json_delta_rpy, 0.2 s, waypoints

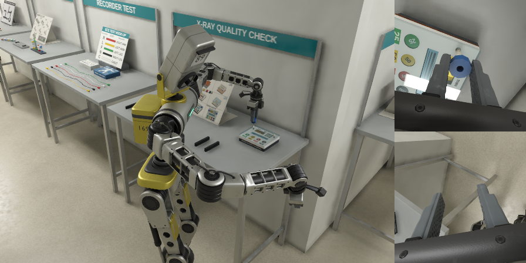R 571 -188 145, 18 49 -85, -1 -87 -50, 44. L 357 523 107, -1 0 -100, 40 92 0, 26. Base. Camera 411 -1219 984, -19 85 -49, 98 22 0

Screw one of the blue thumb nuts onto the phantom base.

{"right": {"position": {"x": 0.0, "y": 0.1, "z": 0.1}}, "left": {"position": {"x": 1.2, "y": -0.8, "z": -4.5}, "rotation": {"roll": 0.0, "pitch": 0.0, "yaw": -0.2}, "grip": 0.15}}
